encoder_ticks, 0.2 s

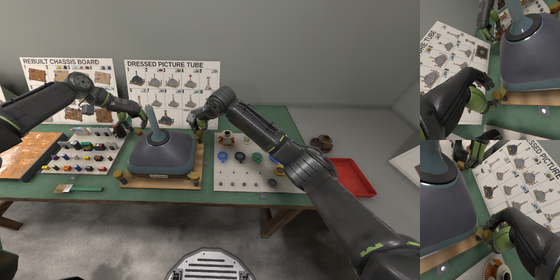R joints 62 7 -55 78 46 -74 13, 567 63 72, 0 1 -100, 74 67 1, 16, tips 10 29 124, 25 58 125, 7 61 126, -10 43 56, -22 42 51. L joints 84 54 -85 67 117 -66 -58, 568 316 90, 1 -1 -100, -43 90 -1, 29, tips 15 -24 125, 23 -69 125, 7 -69 125, -10 -40 66, -21 -39 59. Torso joints 303. Base. Head 2 47. Camera 103 5 523, 68 2 -73, 3 -100 0
2755,2126,1423,2936,2567,1203,2196,16,10,29,124,25,58,125,7,61,126,-10,43,56,-22,42,51,3005,2662,1080,2816,3385,1297,1388,29,15,-24,125,23,-69,125,7,-69,125,-10,-40,66,-21,-39,59,303,0,0,2048,2068,2583

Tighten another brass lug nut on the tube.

2755,2126,1422,2939,2564,1201,2202,1,15,40,121,23,54,123,6,54,123,-10,43,55,-21,42,51,3006,2665,1079,2822,3381,1304,1402,32,16,-24,125,23,-71,125,7,-71,125,-10,-40,66,-21,-39,59,303,0,0,2048,2068,2583
